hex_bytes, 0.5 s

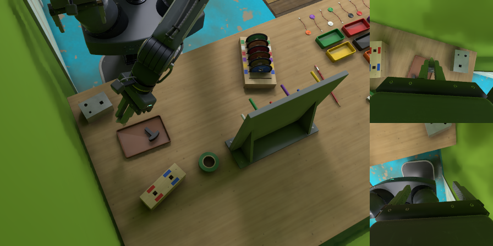R -260 742 626, 0 100 0, -95 0 -32, 110. L -135 816 366, -44 83 -35, -61 0 79, 14. Camera 946, 5 92 39, 100 -5 0

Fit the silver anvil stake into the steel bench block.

8008008008008008000007FBCE88CD79080F894FF9
